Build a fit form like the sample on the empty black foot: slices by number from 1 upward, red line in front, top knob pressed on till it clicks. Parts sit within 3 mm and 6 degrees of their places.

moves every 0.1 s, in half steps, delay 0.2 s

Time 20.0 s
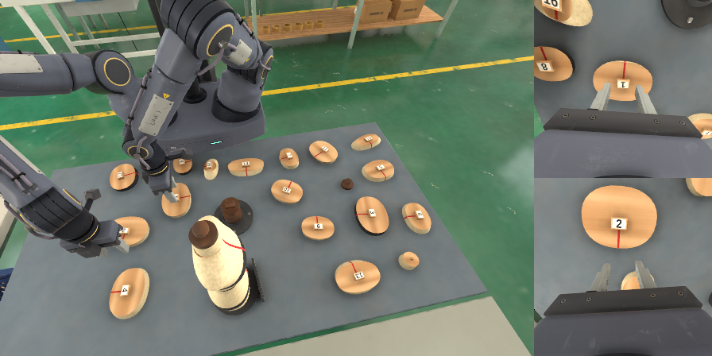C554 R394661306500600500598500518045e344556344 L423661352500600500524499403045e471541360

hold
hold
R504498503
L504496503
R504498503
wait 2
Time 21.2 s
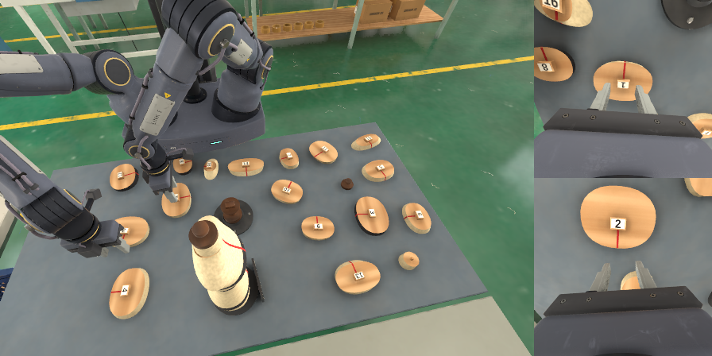C554 R394661306500600500598500518045e344556344 L423661352500600500524500403045e471541360

L502524502
L502516502500500500460
L502506502500500500460
L502502502500500500460
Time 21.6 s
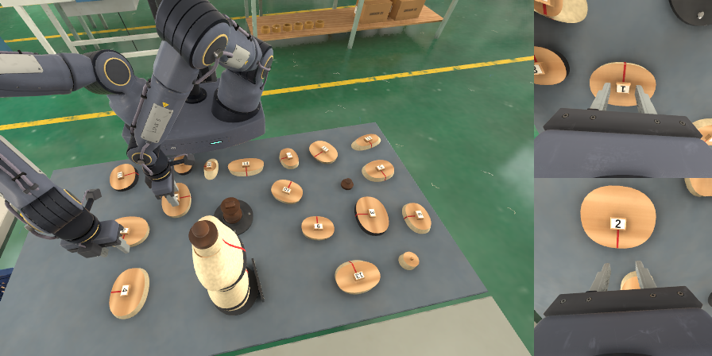C554 R394661306500600500598500518045e344556344 L422667352500600500524500403045e468545358

hold
L502498502500500500464
L502498502
R501498504 L502496502
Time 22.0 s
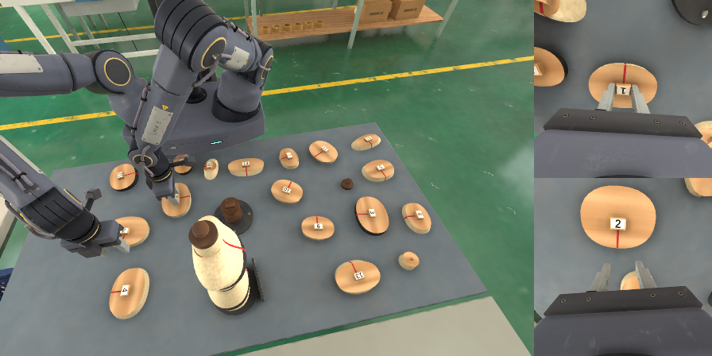C554 R394661306500600500598500518045e344556344 L422668352500600500524500403026e468545358

R500498512500504500500 L502482502
R497498526500508500500e490496508 L504464501500498500500
R492498545500512500500 L511444498500488500500
R490498559500514500500 L521430496500474500500
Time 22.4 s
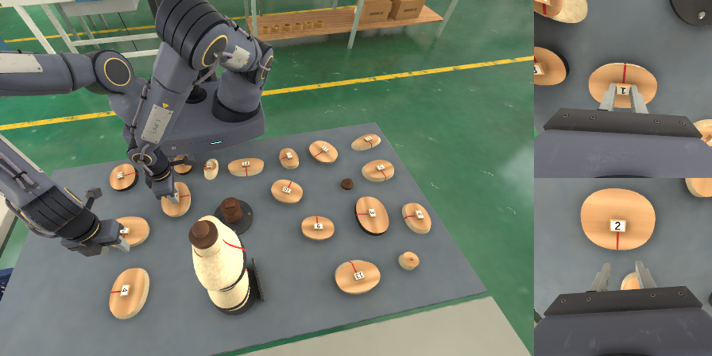C554 R394661307500600500599500516045e344555344 L423665352500600500524500403025e468544358

R489498563500516500500 L534420490500456500500
R490498555500514500500 L547422484500442500500
R493498539500510500500 L558432480500434500500e560456539
R495498526500506500500 L565442477500430500500
